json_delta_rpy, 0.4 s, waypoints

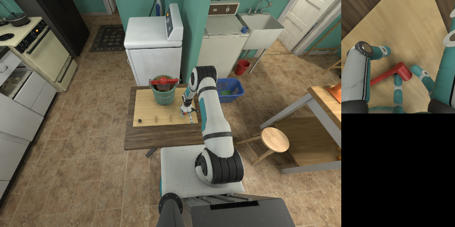R 593 -13 30, 1 -7 -100, 2 100 -7, 56, tips 0 -36 147, 113 -37 129, 21 29 147, -22 30 147, -113 -37 129. Base. Camera 11 182 1039, 50 -4 -86, -8 -100 0

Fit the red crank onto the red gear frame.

{"arm": {"position": {"x": 0.2, "y": -0.1, "z": -4.0}, "rotation": {"roll": 0.0, "pitch": -0.2, "yaw": 0.0}, "grip": 0.22, "thumb": {"thumb_x": 0.0, "thumb_y": 18.0, "thumb_z": 0.1}, "index": {"index_x": -0.2, "index_y": -0.2, "index_z": 0.2}, "middle": {"middle_x": -2.1, "middle_y": -3.6, "middle_z": -0.1}, "ring": {"ring_x": 3.0, "ring_y": -3.6, "ring_z": 0.2}, "little": {"little_x": 0.4, "little_y": 0.0, "little_z": 0.0}}, "base": {"forward": 0.0, "left": 0.1, "turn_left": 0.0}}
